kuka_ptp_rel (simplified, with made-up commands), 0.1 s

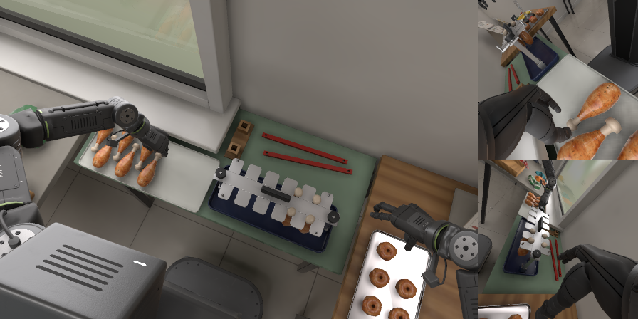R joints 105 93 -114 108 117 -57 -55, 410 -378 1033, 0 0 -100, 50 86 0, 81, tips 13 -11 103, 20 88 105, 5 90 105, -9 34 55, -18 33 50. L joints 63 58 -98 88 105 -47 -74, 439 277 821, 0 19 -98, 1 98 19, 18, tips 13 -18 104, 12 -61 105, 6 -37 62, -8 -34 55, -18 -33 50. Torso joints 800. Base. Camera 159 -131 1839, 32 15 -93, 38 -92 -2

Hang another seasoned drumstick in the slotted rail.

L: PTP_REL {A1 -0.96, A2 -0.79, A3 0.20, A4 -1.33, A5 0.28, A6 0.41, A7 -0.87}
L: GRIP(18.5)
